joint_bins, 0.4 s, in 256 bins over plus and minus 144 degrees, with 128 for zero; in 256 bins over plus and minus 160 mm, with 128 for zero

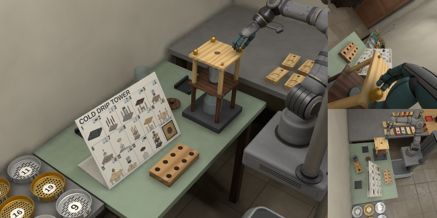R joints 107 43 86 96 6 73 -103, 408 -163 349, 29 10 -95, 28 94 18, 30, tips 12 18 104, 20 60 105, 6 60 105. Torso joints 574. Base. Camera -259 1199 1237, 48 -61 -63, -79 -61 -1

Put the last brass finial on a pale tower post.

128 128 128 127 128 129 129 102 128 128 128 128 128 128 128 128 128 128 128 128 128
